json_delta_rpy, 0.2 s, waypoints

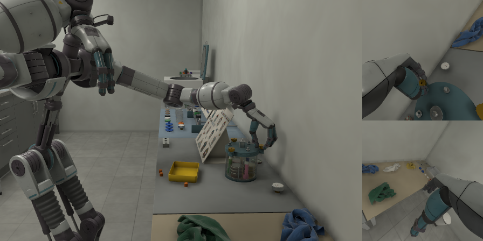R 460 -386 1298, -1 1 -100, 75 -66 -1, 119, tips 21 -14 152, 30 130 154, 6 130 155. L 889 260 966, 0 1 -100, -99 14 0, 18, tips 23 -40 152, 33 -76 154, 9 -79 153. Base. Camera 953 -1176 1417, -29 93 -24, 95 30 1

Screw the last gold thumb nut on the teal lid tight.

{"right": {"position": {"x": 0.2, "y": -0.1, "z": 0.0}, "thumb": {"thumb_x": -0.1, "thumb_y": 0.1, "thumb_z": 0.0}, "index": {"index_x": 0.0, "index_y": -0.1, "index_z": 0.0}, "middle": {"middle_x": -0.1, "middle_y": -0.1, "middle_z": 0.0}}, "left": {"position": {"x": 2.0, "y": 0.4, "z": 1.1}, "rotation": {"roll": -1.0, "pitch": -0.2, "yaw": 0.3}, "grip": 0.03, "thumb": {"thumb_x": 0.0, "thumb_y": -1.5, "thumb_z": -0.5}, "index": {"index_x": 0.1, "index_y": 0.5, "index_z": 0.0}, "middle": {"middle_x": 0.0, "middle_y": 0.5, "middle_z": 0.0}}}
